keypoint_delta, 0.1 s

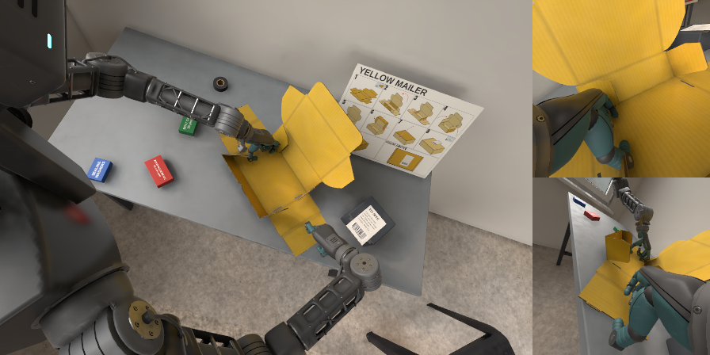R 277 896 118, -7 99 12, -53 -14 84, 30, tips 16 16 107, 16 77 107, 6 44 75, -10 40 66. L 116 913 409, 13 95 -29, -89 -2 -45, 30, tips 16 -16 107, 16 -78 107, 6 -44 74, -10 -40 66. Base. Camera 913, 13 93 34, 99 -14 0

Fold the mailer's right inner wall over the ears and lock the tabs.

R498503498503501496498500504t500500500i499500500m500500500r500500500 L495517497489500494505502503t499506500i498492503r500500500 B500500500
